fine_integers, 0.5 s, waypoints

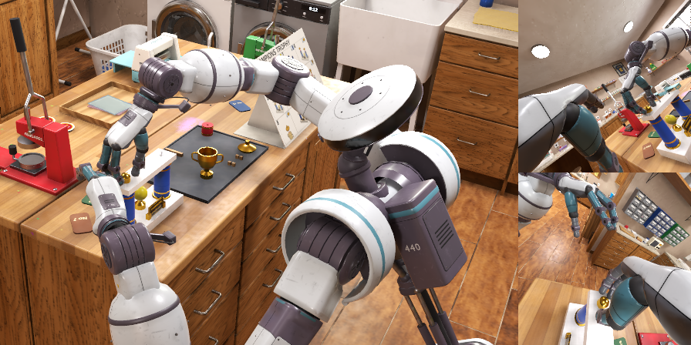R 666 238 181, 2 0 -100, 19 98 0, 32, tips 21 32 153, 34 84 154, 9 84 154. L 565 430 222, 69 -31 -66, -60 28 -75, 119, tips 21 14 152, 30 -130 154, 6 -130 154. Base. Camera -403 1302 1081, 47 -73 -51, -81 -58 8
66634,23827,18099,3045,31112,-55,3151,2101,3185,15340,3369,8378,15437,895,8374,15428,56524,42996,22231,-13560,21126,-9566,11900,2133,1353,15193,2993,-12962,15359,578,-13014,15447,0,0,0

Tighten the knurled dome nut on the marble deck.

66761,23916,17963,-10536,29583,-143,3173,2119,3194,15342,3370,8373,15439,925,8418,15439,56497,43049,22246,-13555,21122,-9580,11900,2132,1350,15194,2994,-12957,15361,578,-13008,15449,2,-4,1
